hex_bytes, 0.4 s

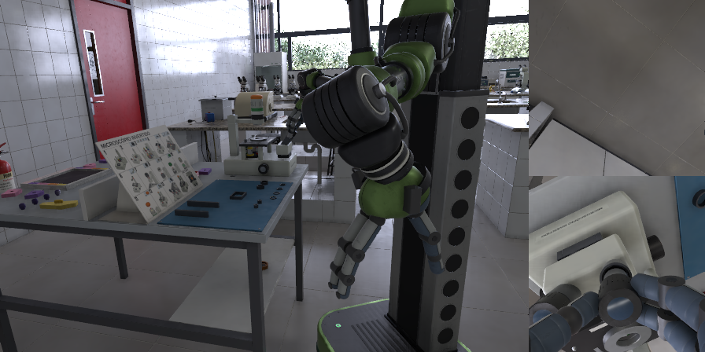R 120 233 1614, -45 89 2, -49 -23 -84, 20, tips 0 -19 144, 12 19 146, -12 18 146. L 158 263 429, 0 100 0, 97 0 26, 126, tips 0 75 145, 12 -74 147, -12 -74 147. Base. Camera 438, -1 27 96, 100 4 0

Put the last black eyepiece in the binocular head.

8497F885C7FA6247F7F4E8008008008008008008007F27F3800800800800800800000800800800800800800800800800800800800
